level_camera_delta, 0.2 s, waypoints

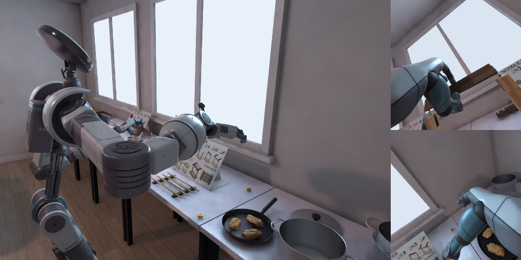R 157 338 1151, 9 56 82, 99 0 -11, 119, tips 22 -21 148, 30 137 149, 6 137 151. L -394 485 1813, 66 47 58, -37 88 -30, 15, tips 24 -33 133, 27 -82 135, 9 -56 79. Base. Camera 1577, 1 26 97, 100 -3 0

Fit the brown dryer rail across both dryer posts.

R500500499500500500499t500500500i500501500 L502502502500500500485t502486495i502515494m500500500 B500500500
